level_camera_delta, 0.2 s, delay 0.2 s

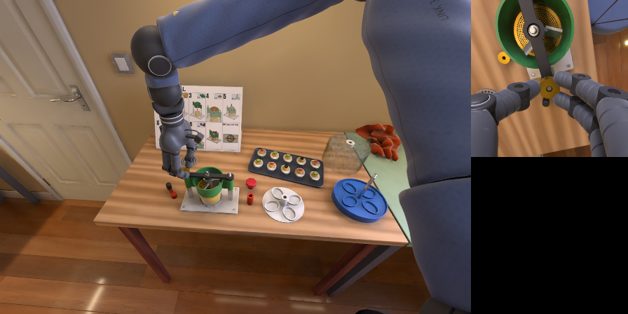R -169 455 446, 0 100 -1, -39 -1 -92, 16, tips 0 -23 176, 15 15 178, -15 16 178. Base. Camera 620, 0 67 74, 100 0 0

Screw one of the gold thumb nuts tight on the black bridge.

R500497501500500500511t500494500i500507500m500507500 B500500500
